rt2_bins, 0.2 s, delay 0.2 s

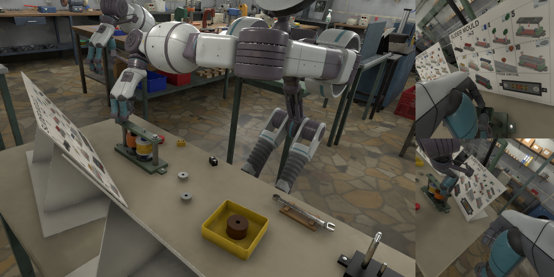R 573 -532 203, 0 0 -100, 94 35 0, 44, tips 21 26 153, 30 90 155, 6 90 154. L 688 -225 112, 0 -2 -100, -84 -55 1, 5, tips 24 -40 133, 26 -77 135, 9 -54 92. Base. Camera 1152 532 514, -67 -57 -47, -67 74 7

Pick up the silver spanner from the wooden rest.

0 128 128 128 128 128 128 160 128 128 128 128 128 128 128 128 128 127 127 128 128 127 212 243 128 128 128 128 128 128 128 128 128 128 128 128
